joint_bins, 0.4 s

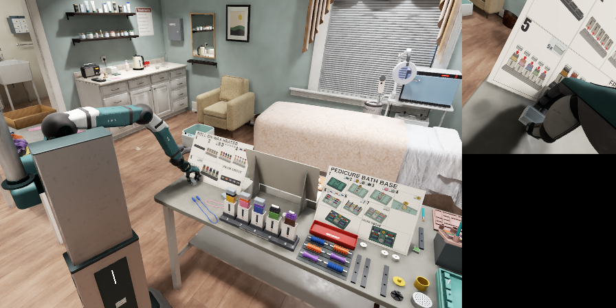R joints 84 89 67 -14 10, 148 -626 19, 10 0 -99, -3 -100 0, 20, tips 15 29 124, 21 63 125, 4 64 125. Torso joints 904. Base. Camera -1063 165 958, 65 -60 -46, -67 -74 1

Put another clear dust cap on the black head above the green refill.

124 100 157 128 127 14 128 128 128 129 128 127 128 127 128 128 128 128 128
